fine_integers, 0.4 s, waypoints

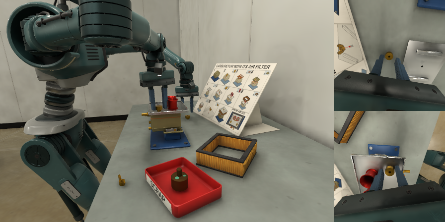R 360 -160 143, 1 0 -100, -96 -28 -1, 31. L 508 115 48, 0 -1 -100, -99 12 0, 31. Base. Camera 342 -826 295, 6 97 -25, 100 -8 -5
35950,-16031,14277,-25109,18731,-101,3142,50767,11516,4751,20848,-23433,156,3142,0,0,0

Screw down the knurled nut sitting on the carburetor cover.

35915,-16070,14367,-30839,5376,82,3142,50769,11522,4844,20848,-23434,159,3142,45,-10,0
